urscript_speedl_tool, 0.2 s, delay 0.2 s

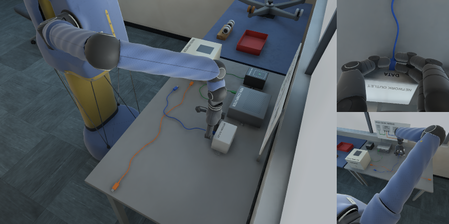R 197 934 726, 2 100 0, 39 -1 92, 10, tips 0 -18 158, 15 13 159, -15 16 160. Base. Camera 976, -1 73 68, 100 1 0

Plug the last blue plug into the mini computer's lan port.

speedl(in_tool([0.029, 0.008, -0.073, -0.01, 0.01, -0.04]), a=5)
rq_move(208)
set_thumb([0.000, 0.008, -0.004])
set_index([0.000, 0.000, 0.000])
set_middle([0.000, 0.000, 0.000])
set_base([0.000, 0.000, 0.00])
